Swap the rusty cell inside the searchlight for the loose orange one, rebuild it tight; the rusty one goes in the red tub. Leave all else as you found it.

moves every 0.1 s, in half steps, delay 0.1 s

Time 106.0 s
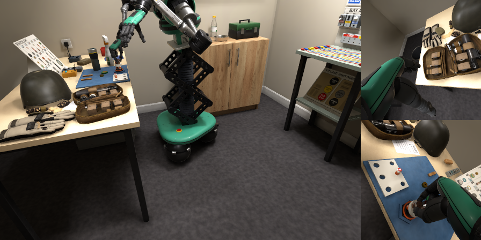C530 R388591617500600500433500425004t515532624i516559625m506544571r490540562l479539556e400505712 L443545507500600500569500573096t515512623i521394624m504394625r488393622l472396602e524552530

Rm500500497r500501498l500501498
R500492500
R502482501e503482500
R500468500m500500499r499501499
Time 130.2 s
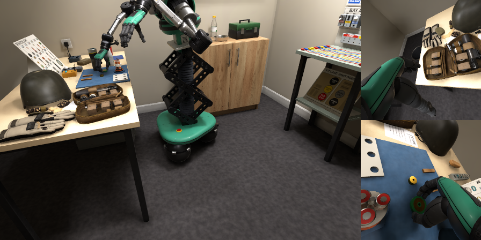C530 R360602616500600500450500413040t515520624i523575625m506576625r490542558l478541552e399515709 L443545507500600500569500573096t515512623i521394624m504394625r488393622l472396602e524552530

R511384502500504500500e509444529
R543396503501504498500e514444536
R575420505501504498500e515452534
R605454507501504498500e515464532
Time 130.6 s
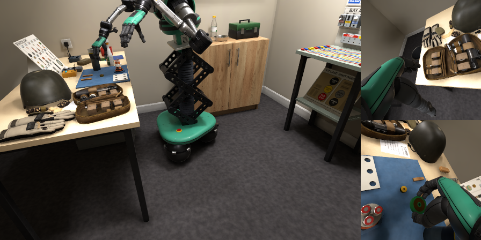C530 R365582617500600500448500415040t515520624i523575625m506576625r490542558l478541552e401504716 L443545507500600500568500573096t515512623i521394624m504394625r488393622l472396602e524551530

R614484510501504498500e512482529
R591512508501504498500e505498515
R557524505
R527522503
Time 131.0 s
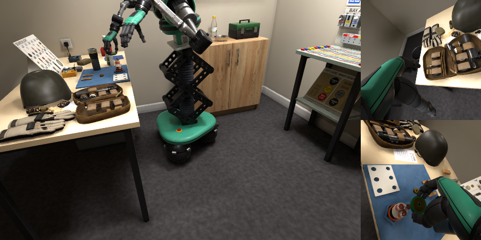C530 R384579618499600500445500416040t515520624i523575625m506576625r490542558l478541552e403502719 L444545507500600500568500573096t515512623i521394624m504394625r488393622l472396602e524551530

hold
hold
hold
R501502498
R501506498
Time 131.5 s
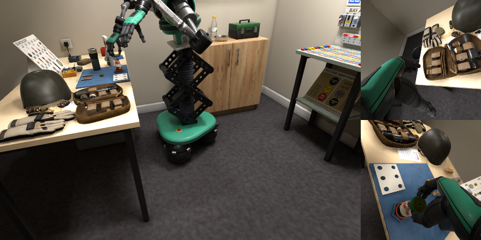C530 R386581619500600500445500416040t515520624i523575625m506576625r490542558l478541552e402503719 L443545507500600500568500573096t515512623i521394624m504394625r488393622l472396602e524551530

R501512498
R500514500
R500518500
R500518500
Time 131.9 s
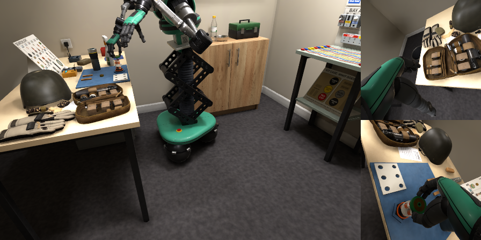C530 R387584618500600500445500416040t515520624i523575625m506576625r490542558l478541552e402505719 L443545507500600500568500573096t515512623i521394624m504394625r488393622l472396602e524551530

R500518500
R500516500
R500514500
R502514501
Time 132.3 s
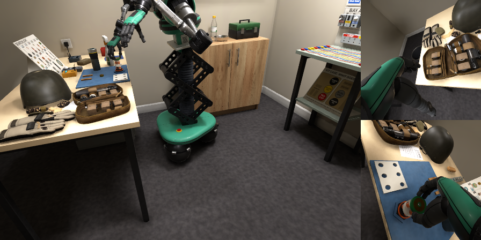C530 R386587618500600500445500416040t515520624i523574625m506576625r490542558l478541552e401507718 L443545507500600500568500573096t515512623i521394624m504394625r488393622l472396602e524551530

hold
hold
hold
Rt500503500i500498500m500498500
